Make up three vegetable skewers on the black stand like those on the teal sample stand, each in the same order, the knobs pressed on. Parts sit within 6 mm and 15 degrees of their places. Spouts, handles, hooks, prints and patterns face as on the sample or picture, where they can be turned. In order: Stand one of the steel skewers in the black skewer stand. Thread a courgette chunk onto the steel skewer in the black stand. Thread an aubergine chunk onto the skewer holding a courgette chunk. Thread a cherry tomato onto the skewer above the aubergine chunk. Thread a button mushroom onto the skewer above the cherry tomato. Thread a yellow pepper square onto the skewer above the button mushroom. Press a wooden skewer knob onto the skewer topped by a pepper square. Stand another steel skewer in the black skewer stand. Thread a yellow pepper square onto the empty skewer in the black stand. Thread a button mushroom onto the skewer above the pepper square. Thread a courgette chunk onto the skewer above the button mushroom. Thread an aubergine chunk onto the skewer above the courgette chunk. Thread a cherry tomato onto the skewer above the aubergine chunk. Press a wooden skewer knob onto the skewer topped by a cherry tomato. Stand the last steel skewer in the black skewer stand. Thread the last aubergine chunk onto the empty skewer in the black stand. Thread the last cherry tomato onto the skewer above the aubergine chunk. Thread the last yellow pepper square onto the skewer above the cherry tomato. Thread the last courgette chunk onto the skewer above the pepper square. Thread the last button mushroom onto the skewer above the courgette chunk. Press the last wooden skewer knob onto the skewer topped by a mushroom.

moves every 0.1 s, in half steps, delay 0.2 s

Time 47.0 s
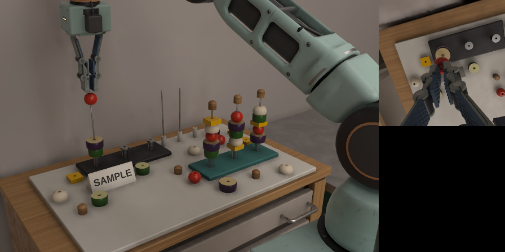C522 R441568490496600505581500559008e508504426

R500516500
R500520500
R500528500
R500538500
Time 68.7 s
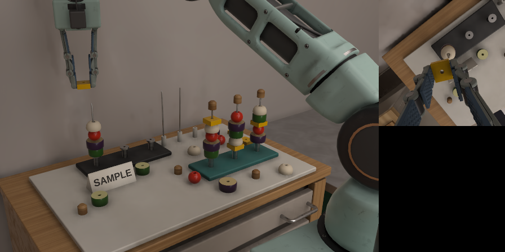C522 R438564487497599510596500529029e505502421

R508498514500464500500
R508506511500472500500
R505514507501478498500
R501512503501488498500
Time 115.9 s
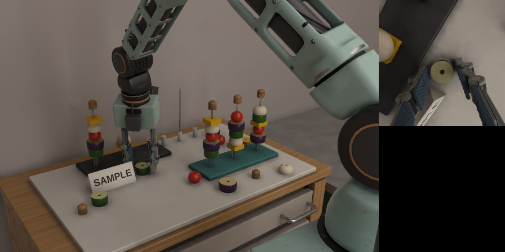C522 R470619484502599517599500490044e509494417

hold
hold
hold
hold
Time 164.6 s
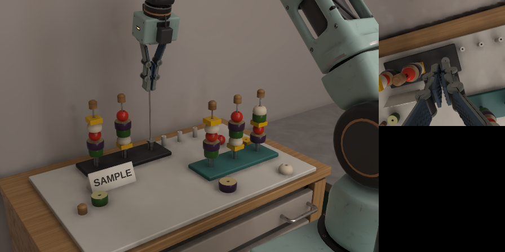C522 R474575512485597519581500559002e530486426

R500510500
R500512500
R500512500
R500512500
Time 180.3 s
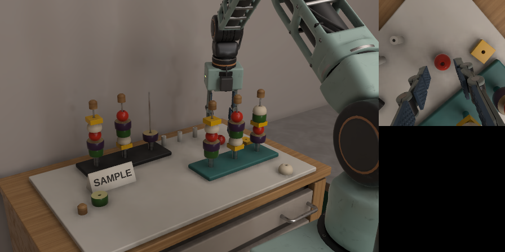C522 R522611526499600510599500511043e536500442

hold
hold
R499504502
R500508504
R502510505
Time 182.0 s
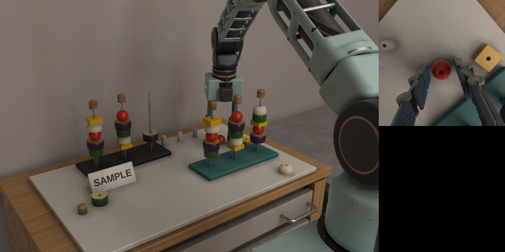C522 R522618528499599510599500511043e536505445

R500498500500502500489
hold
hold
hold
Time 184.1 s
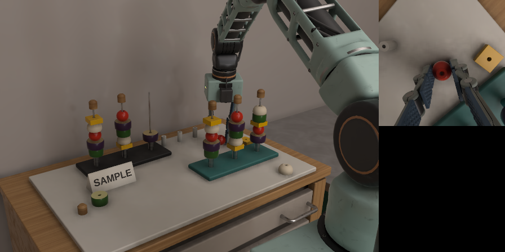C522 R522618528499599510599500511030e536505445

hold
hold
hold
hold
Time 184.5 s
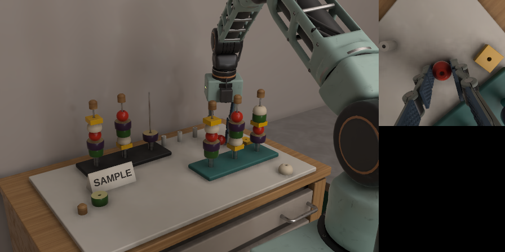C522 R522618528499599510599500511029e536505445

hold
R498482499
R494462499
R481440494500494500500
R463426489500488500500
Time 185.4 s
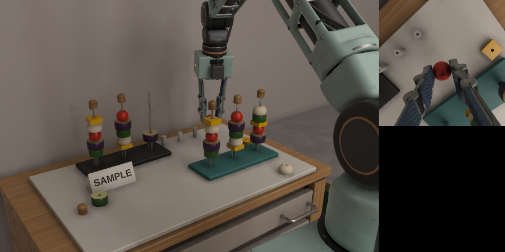C522 R513600525498599511598500520029e535498440

R421428477498476499500
R419430476500476500500
R418430475500476500500
R419432476500476500500
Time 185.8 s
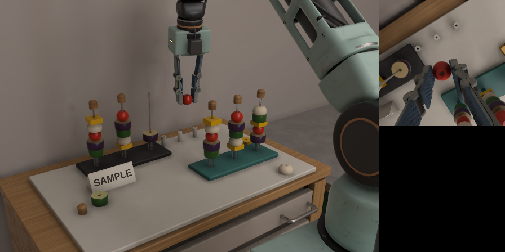C522 R496583520496599510593500538029e531494434

R425436479500476500500
R433444481500478500500
R450458484500484500500
R466472491499490502500
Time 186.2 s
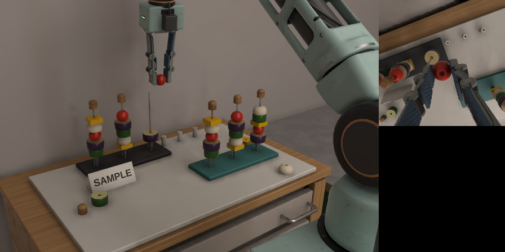C522 R479569516495599510584499554029e526495432

R484486496
hold
hold
hold
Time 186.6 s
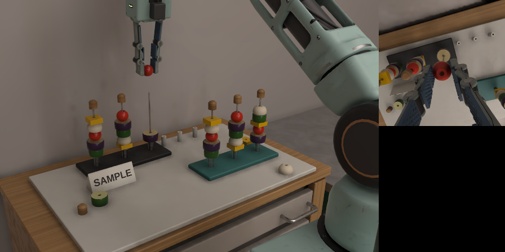C522 R473564514494599509581500559029e523497432

hold
R503512499
R505524496
R503532495
R503530495
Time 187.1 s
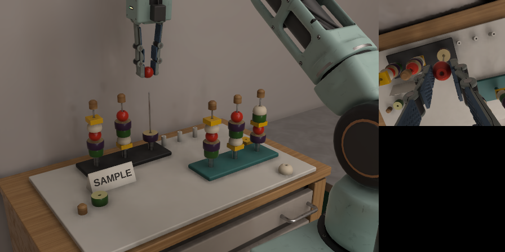C522 R473565513494599509581500559029e523497432

R502528496
R500522500
R500518500
R500514500
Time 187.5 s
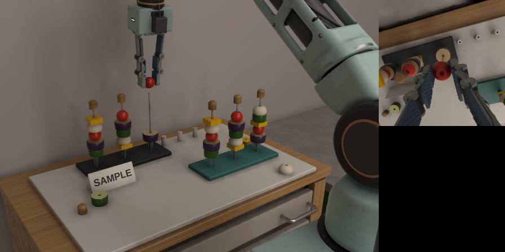C522 R474572513494599509581500559029e523495431

R500510500
R500508500
hold
hold
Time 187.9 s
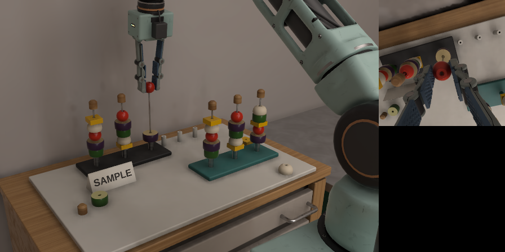C522 R473575513494599509581500559029e523496431

hold
R500500500500500500512
hold
hold
hold
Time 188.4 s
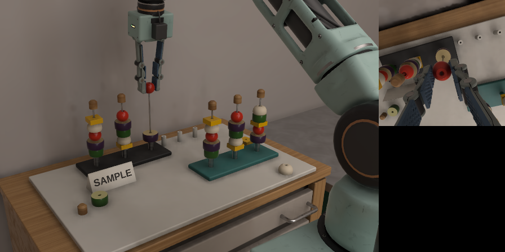C522 R473575513494599509581500559030e523496431

R500492500497500496500
R500478500494500494500
R499470502490500492500
R499468502489500494500
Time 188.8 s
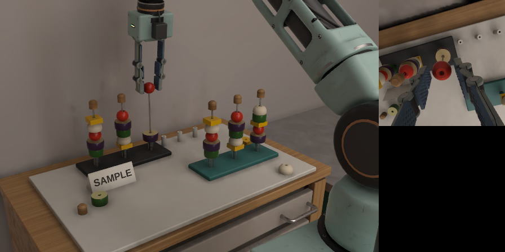C522 R474574513495600508581500559041e523497432

R500478500493500496500
hold
R500498500
hold
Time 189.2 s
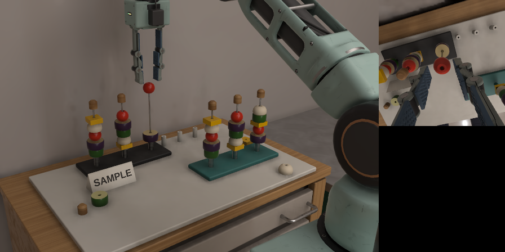C522 R473568513499600502581500559041e520504437

hold
R500500500500500500469
hold
hold
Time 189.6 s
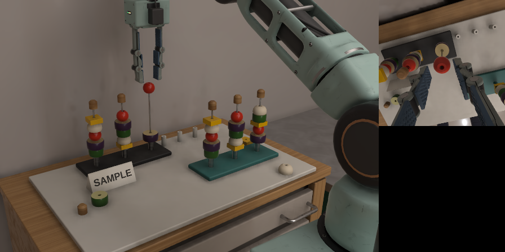C522 R473568513499600502581500559041e520505437

hold
hold
hold
R500504500
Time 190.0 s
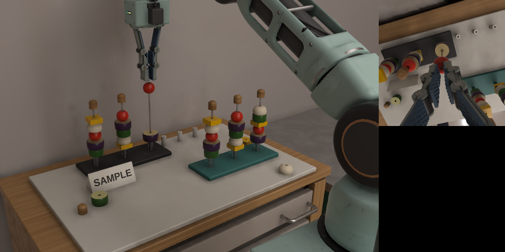C522 R473568513499600502581500559009e520505437

R501512498
R499518497
R499516497
R500514500
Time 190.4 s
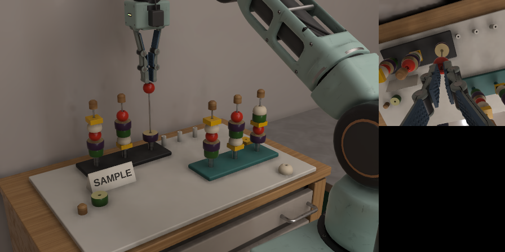C522 R473569513499600502581500559009e520504437

R502518501
R502524501
R500532500
R500542500
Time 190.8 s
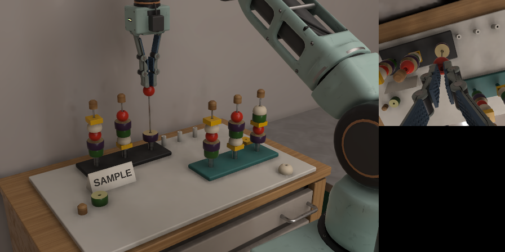C522 R473572512499600502581500559009e520504436

R499556502498500499500
R499566502
R500572500
R500570500
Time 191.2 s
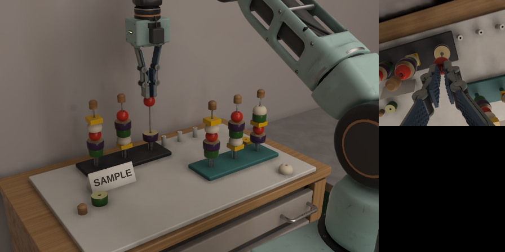C522 R473581513499600502581500559009e520504436

R502568501
R502562501
R500548500
R500530500
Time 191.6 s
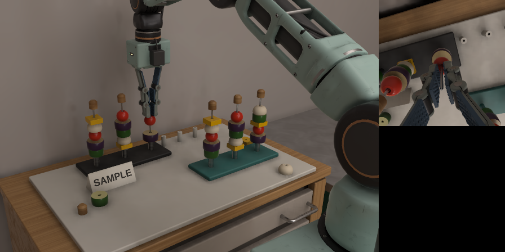C522 R474594513499600501581500559009e519507438

hold
hold
hold
hold
hold
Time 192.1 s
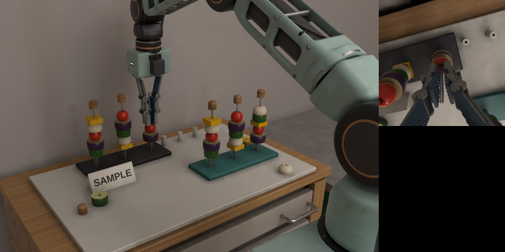C522 R473598513499600501581500559009e519508438

R502490501500500500536
R502470501
R499436502
R500414500500502500500
R506406501500508500500
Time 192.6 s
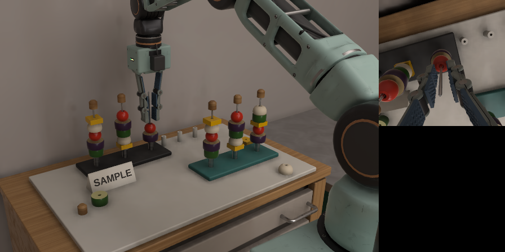C522 R474594513499600501581500559025e519507438

R514410503500516500500
R520432504500524500500
R525456505500532500500
R526478507502534501500
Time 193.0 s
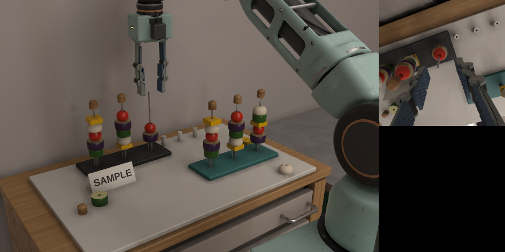C522 R476574513499600502585500552045e521503436

R529492509502536501500
R530502507502538501500
R528508506500536500500
R528512506500536500500
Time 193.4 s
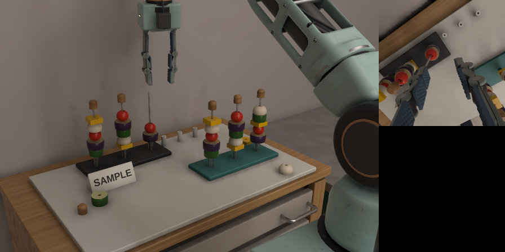C522 R481570515499600503596500528045e523500435

R529514509503536499500e499490490
R529514509503536499500
R527512506502536501500
R527514508503538499500
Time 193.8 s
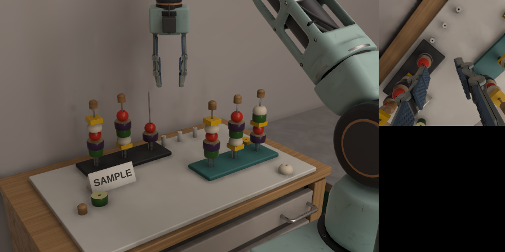C522 R488573516500600505600500501045e524497433

R528514506503538499500
R526514507503536499500
R527512508500536500500
R529512509500536500500
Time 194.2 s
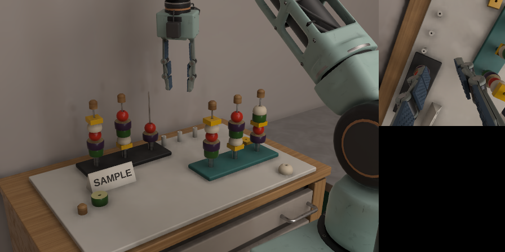C522 R494576518502600506596500472045e524496432

R529514509503536499500
R528514506503536499500
R527512506501536498500
R529514509501536498500
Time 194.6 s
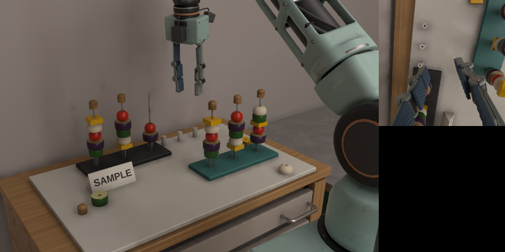C522 R500579520504600506585500448045e525496433

R527514508501536498500
R530514507501536498500
R527514508503536499500
R529514509503536499500
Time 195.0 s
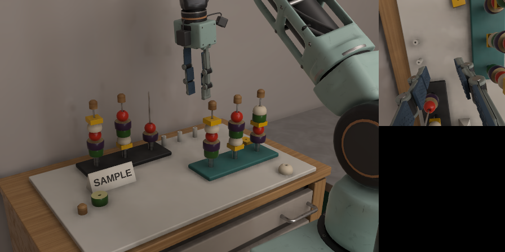C522 R506581521507600506568500426045e525497434

R527514508501536498500
R527514508501538498500
R527516508501538498500
R530516507501536498500
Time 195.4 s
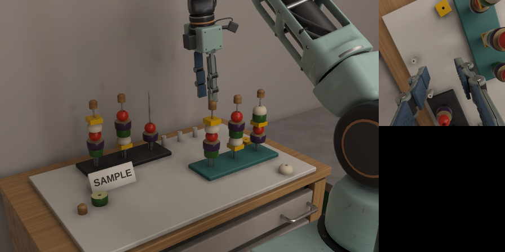C522 R512584523509599505545500411045e525499435

R529516509501536498500
R527518508501536498500
R527518508501536498500
R529518509500536500500
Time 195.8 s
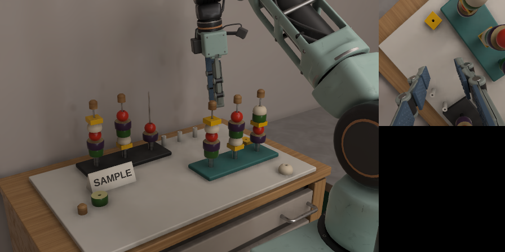C522 R518588525511599502518500402045e525502437

R529518509498536499500
R529520509499536497500
R527522508501538498500
R529522509501536498500
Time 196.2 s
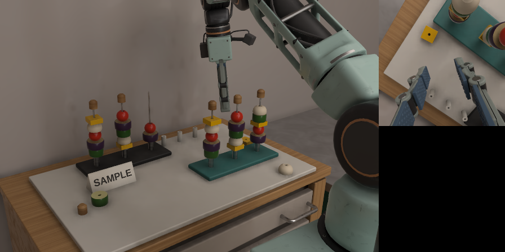C522 R525592527513599499491500400045e526506441

R529524509499536497500
R527526508498536499500
R529528509500536500500
R530532507501536498500
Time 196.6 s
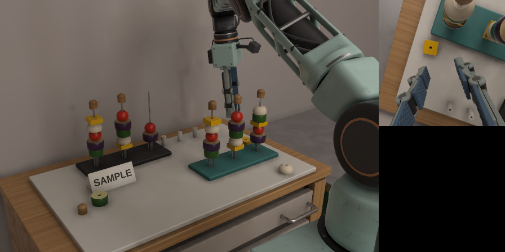C522 R531597529513599495464500407045e527511445

R527538508501536498500
R526548510498534499500
R525552509498530499500
R518548505500520500500
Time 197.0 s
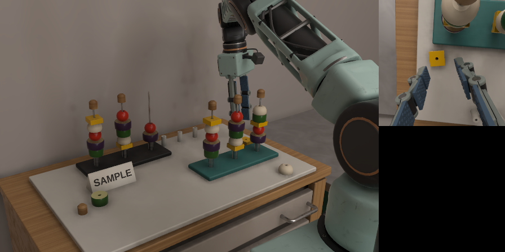C522 R537604530512599491440500420045e530518450

R508536502502510501500
R502520501
R500506500
hold
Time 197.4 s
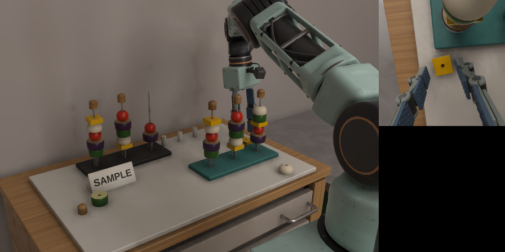C522 R540614531511599489430500429045e533525453

hold
hold
R500504500
R501510498500502500500
R502512496
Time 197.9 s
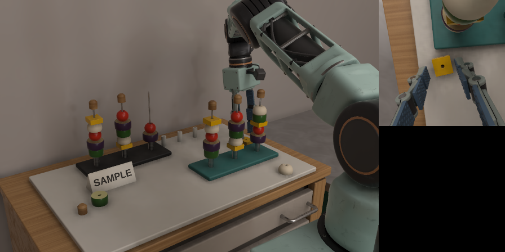C522 R540614531511599489430500428045e532525453

R502512496500502500500
R501510498
R500512500
R500512500
